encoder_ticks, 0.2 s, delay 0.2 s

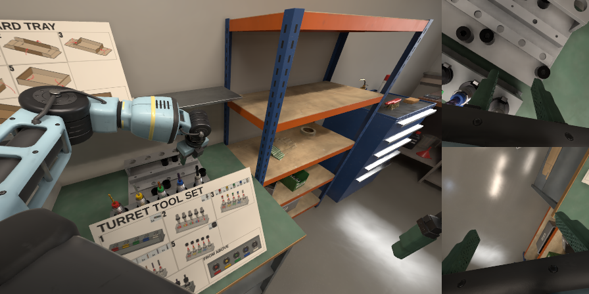R joints 91 62 -56 131 -76 112 -101, 319 -280 303, 0 1 -100, 17 99 1, 110. L joints 117 39 -119 92 -100 83 118, 539 325 184, 16 38 -91, 91 -41 -1, 49. Torso joints 502. Base. Camera 117 30 603, 76 28 -58, 34 -94 0
3082,2759,1416,3537,1180,3318,904,110,3380,2493,698,3090,913,2991,3393,49,502,0,0,2048

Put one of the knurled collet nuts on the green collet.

3078,2759,1413,3535,1177,3315,901,110,3232,2442,733,2863,951,2777,2944,49,504,0,0,2048
